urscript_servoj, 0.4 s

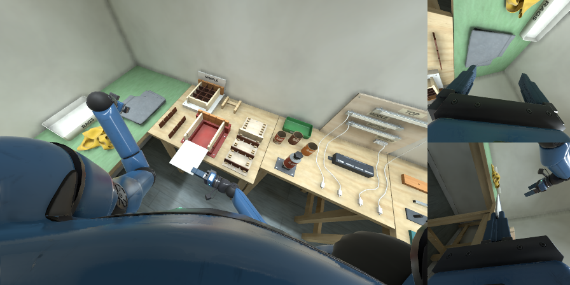R joints -40 -12 86 112 -37 -27, 341 166 38, 28 96 -1, 0 1 100, 4. L joints 40 23 114 0 -89 -48, 530 589 261, 57 48 -67, -5 83 55, 94. Torso joints 728. Base. Camera 97 13 771, 51 10 -85, 19 -98 0
servoj([-0.7020, -0.2008, 1.4971, 1.9506, -0.6372, -0.4693]) # right
rq_move(243) # right
servoj([0.6919, 0.3976, 1.9920, -0.0018, -1.5503, -0.8352]) # left
rq_move(0) # left
set_torso([0.728])
set_base([0.000, 0.000, 0.0000])

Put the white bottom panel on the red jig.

servoj([-0.6710, -0.1845, 1.4826, 1.9317, -0.6647, -0.4578]) # right
rq_move(254) # right
set_base([0.000, 0.000, -0.0001])
